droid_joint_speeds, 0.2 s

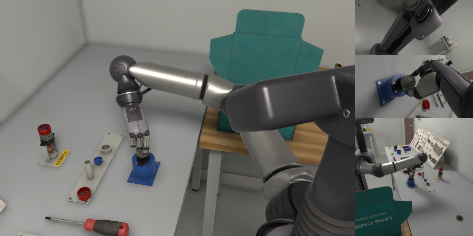R joints 113 50 76 69 -42 -113 -106, 463 -231 89, 0 0 -100, -70 71 0, 16, tips 13 20 104, 13 59 105, 6 38 53, -8 36 47. Torso joints 589. Base. Camera 103 297 658, 36 -72 -60, -89 -45 1

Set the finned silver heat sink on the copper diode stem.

[0.09, 0.00, -0.21, 0.04, 0.07, 0.09, -0.07, 0.99, 0.000, 0.000, 0.000, 0.000, 0.000, 0.000, 0.000, 0.000, 0.000, 0.000, 0.000, 0.000, -0.002, 0.000, 0.000, 0.00]
